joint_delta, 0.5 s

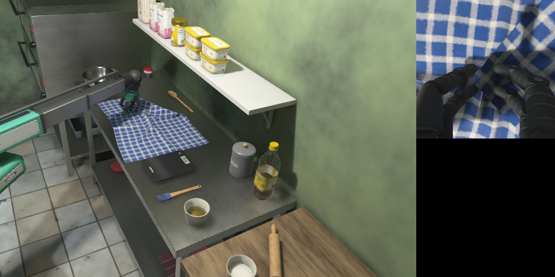R joints -71 214 217 18 -84 13, 277 910 23, -27 19 -94, 54 84 2, 23, tips 18 -20 147, 18 20 147, -18 20 146, -18 -20 147. Torso joints 826. Camera 1059 -688 1039, -15 81 -56, 97 24 9

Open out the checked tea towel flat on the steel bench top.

R500497497499500500510t500495500i500505500m500505500r500495500
